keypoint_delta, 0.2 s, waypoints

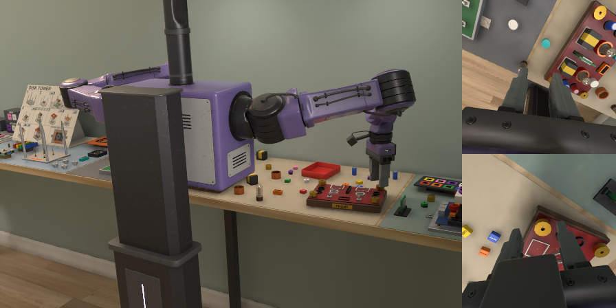R 430 539 1497, 0 100 1, 20 1 -98, 50. L -204 417 1759, 0 100 0, 97 0 -23, 32. Base. Camera 600, -1 28 96, 100 5 0

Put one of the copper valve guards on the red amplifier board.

R454480536493499498505499501 L500500500 B500500500
